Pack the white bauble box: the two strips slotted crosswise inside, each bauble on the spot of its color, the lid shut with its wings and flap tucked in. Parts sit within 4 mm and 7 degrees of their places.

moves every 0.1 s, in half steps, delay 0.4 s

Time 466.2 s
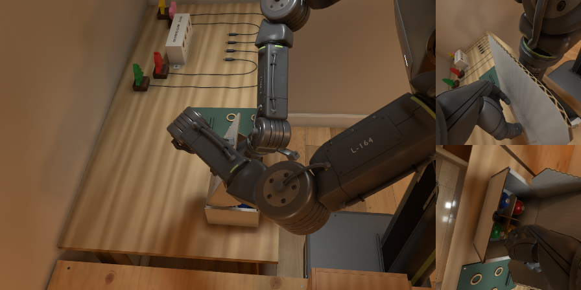C551 R500716415510568572426554460000t528566579i524593602m504534554r491532549l481531546e525633456 L479700395508596473489474404025t513487604i513435605m505464563r492467556l482467551e516633331

R494512513 L502498502
R494518517
R494520515 L500498502
R496520512
R499518508
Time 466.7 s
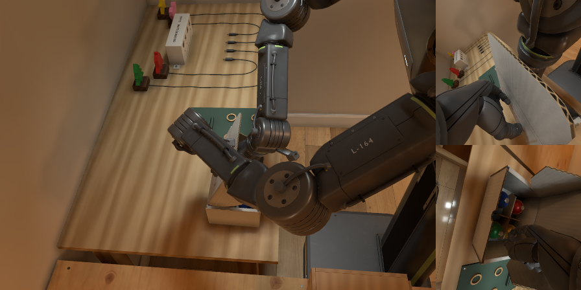C551 R500717416511568572426554460000t528566579i524593602m504534554r491532549l481531546e525634457 L479700395508596473489474404025t513487604i513434606m505464563r492467556l482467551e516633331

hold
R502506502500500502500
hold
hold
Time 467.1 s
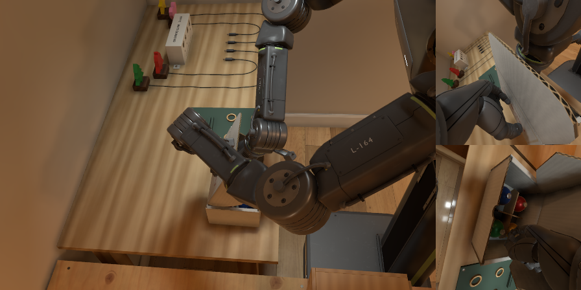C551 R499720418511568572426554460000t528566579i524593602m504534554r491532549l481531546e526635457 L478700396508596473489474404026t513487604i513434606m505464563r492467556l482467551e516633331

hold
R510498499
R519498496500502498500
R527496496
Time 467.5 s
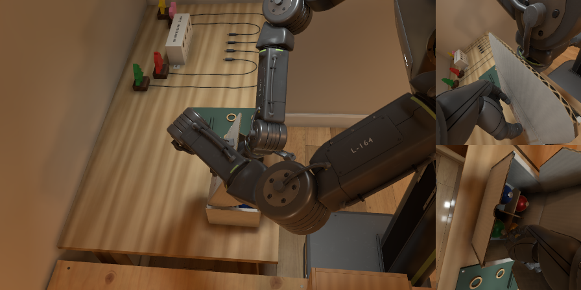C551 R499721418510568572426554460000t528566579i524593602m504534554r491532549l481531546e526636457 L478700396508596473489474404026t513487604i513434606m505464563r492467556l482467551e516633331

R529496494
hold
hold
R506498501
hold
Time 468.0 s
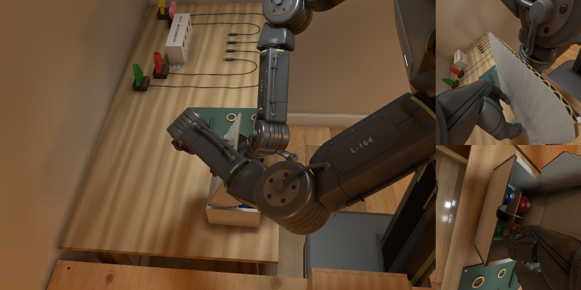C551 R501721418511568572426554460000t528566579i524592602m504534554r491532549l481531546e527636457 L478700396508596473489474404026t513487604i513434606m505464563r492467556l482467551e516633331

hold
hold
R496492499
R488488498500498502500
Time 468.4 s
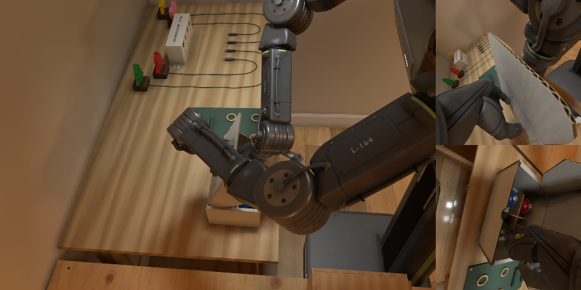C551 R503721417511568572426555460000t528566579i524592602m504534554r491532549l481531546e527636457 L478700396508596473489474404026t513487604i513434606m505464563r492467556l482467551e516633331

R482484498
R482484498
R488486498
R494492499
hold
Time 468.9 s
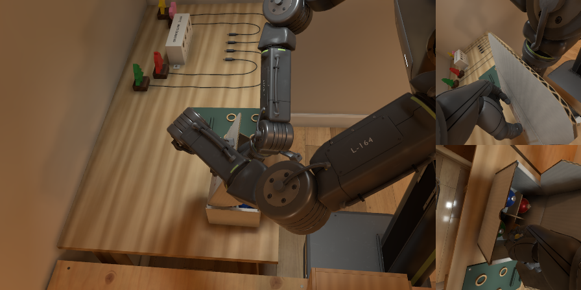C551 R502720417511568572426554460000t528566579i524592602m504534554r491532549l481531546e526635457 L478700396508596473489474404026t513487604i513434606m505464563r492467556l482467551e516633331

hold
hold
R512502502497514496500e497492494
R520506501493528491500e499498494
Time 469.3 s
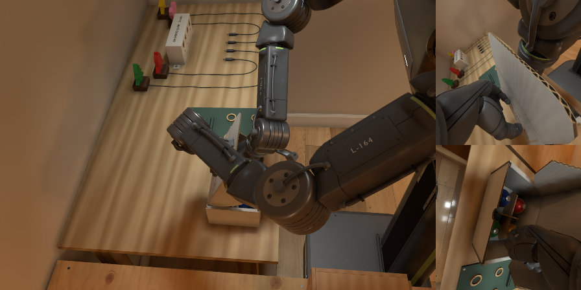C551 R500718416510568572426554460000t528566579i524592602m504534554r491532549l481531546e526635457 L478700396508596473489474404026t513487604i513434606m505464563r492467556l482467551e516633331

R526512500491536489500e503504494
R525516497491536489500
R518516498495526493500
R512512498
R506508501
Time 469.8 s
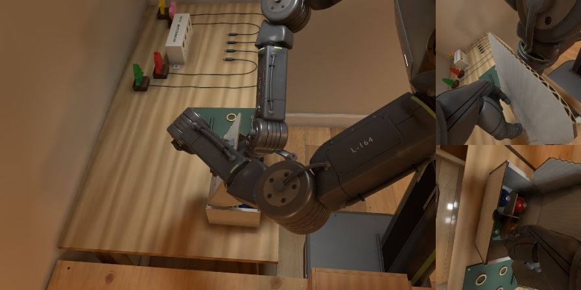C551 R502719416521569569424556467000t528566579i524592602m504534554r491532549l481531546e526634456 L478700395508596473489474404026t513487604i513434606m505464563r492467556l482467551e516633331

R502504502
R497502504498500500500
R495500505
R495500505
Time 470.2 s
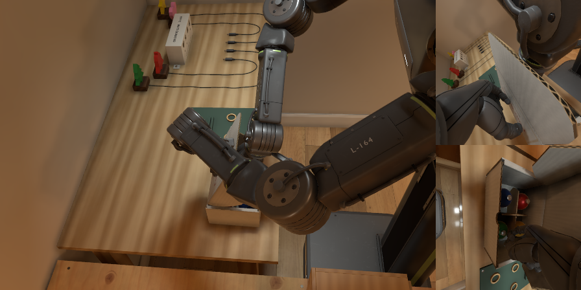C551 R505722416530570565422557474000t528566579i524592602m504534554r491532549l481531546e527636455 L478700396508596473489474404026t513487604i513434606m505464563r492467556l482467551e516633331

R495500505
R495496505
R496490503
R492480499
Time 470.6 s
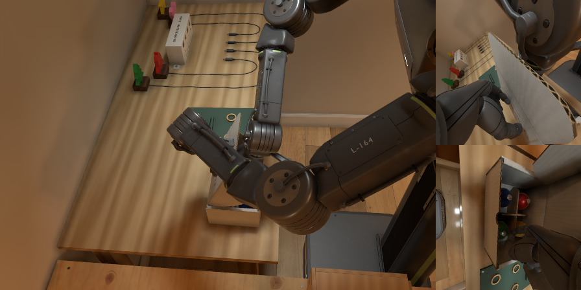C551 R504722416531571564422557474000t528566579i524592602m504534554r491532549l481531546e527636456 L478700396508596473489474404026t513487604i513434606m505464563r492467556l482467551e516633331

R488474496
R490478497
R494486497
hold
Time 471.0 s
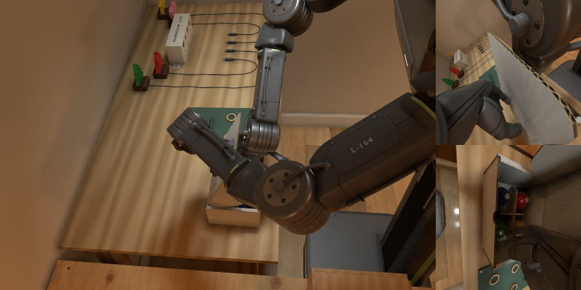C551 R503721416530571564422557474000t528566579i524592602m504534554r491532549l481531546e527636456 L478700396508596473489474404026t513487604i513434606m505464563r492467556l482467551e516633331

hold
hold
R516506502
R526514502502500500500
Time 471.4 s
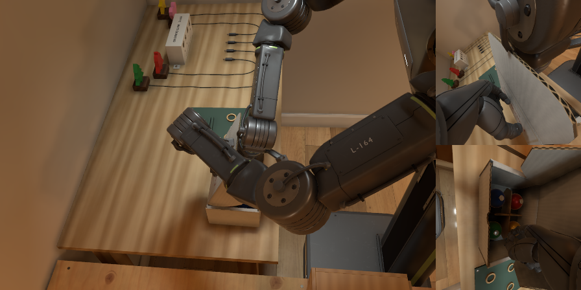C551 R501718416530571564422557474000t528566579i524592602m504534554r491532549l481531546e526634456 L478700395508596473489474404026t513487604i513434606m505464563r492467556l482467551e516633331

R528518502
R522518501
hold
R506508501
hold
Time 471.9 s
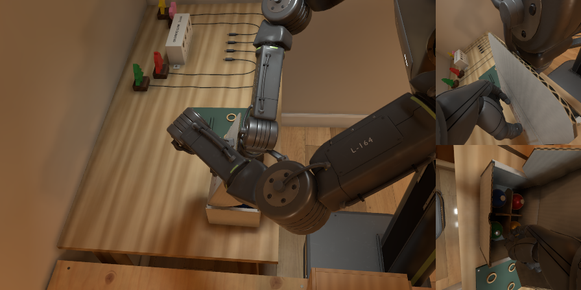C551 R503720416530570564422557474000t528566579i524592602m504534554r491532549l481531546e526636456 L478700396508596473489474404026t513487604i513434606m505464563r492467556l482467551e516633331

R500502502
R497502504
R496500503
R496500503
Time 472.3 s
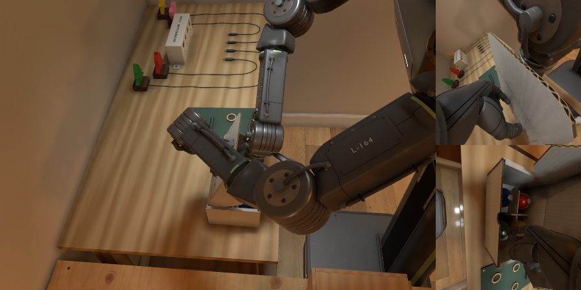C551 R505722416530570565422558474000t528566579i524592602m504534554r491532549l481531546e527637455 L478700395508596473489474404026t513487604i513434606m505464563r492467556l482467551e516633331

R496500503
R496496503
R497490504
R496482499
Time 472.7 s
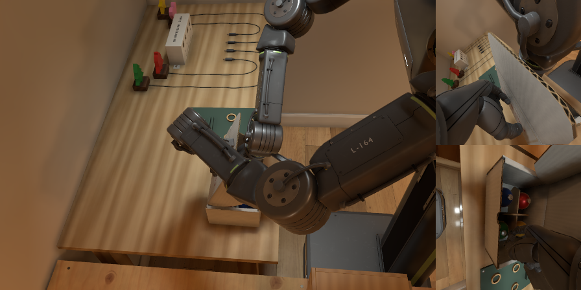C551 R504722416531570565422558474000t528566579i524592602m504534554r491532549l481531546e527637455 L478700396508596473489474404026t513487604i513434606m505464563r492467556l482467551e516633331

R499478496
R499482496
hold
hold
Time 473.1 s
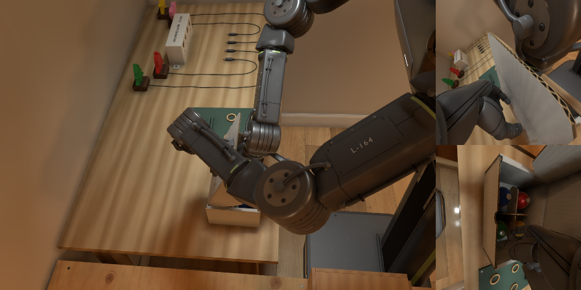C551 R503721416530570565422558474000t528566579i524592602m504534554r491532549l481531546e527636456 L478700396508596473489474404026t513487604i513434606m505464563r492467556l482467551e516633331

hold
hold
R510506501
R516512502498500500500
